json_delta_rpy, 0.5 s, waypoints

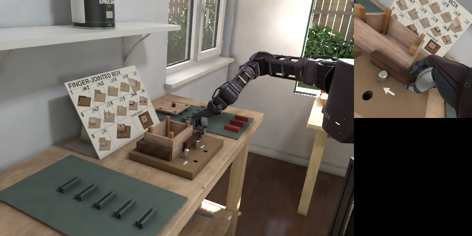R 506 -244 64, 8 16 -98, 89 -46 0, 18, tips 13 23 105, 20 53 105, 6 53 105, -8 35 47, -18 35 43. Base. Camera 614 817 549, -2 -93 -37, -100 0 5

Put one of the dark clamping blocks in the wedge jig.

{"arm": {"position": {"x": 0.1, "y": 0.0, "z": -0.1}, "grip": 0.70, "thumb": {"thumb_x": 0.0, "thumb_y": -18.9, "thumb_z": 0.0}, "index": {"index_x": 0.0, "index_y": 19.9, "index_z": 1.0}, "middle": {"middle_x": -0.2, "middle_y": 20.7, "middle_z": 0.0}, "ring": {"ring_x": 0.0, "ring_y": -1.0, "ring_z": 5.1}, "little": {"little_x": 0.3, "little_y": -1.9, "little_z": 6.2}}, "base": {"forward": -0.1, "left": -0.1, "turn_left": 0.0}}
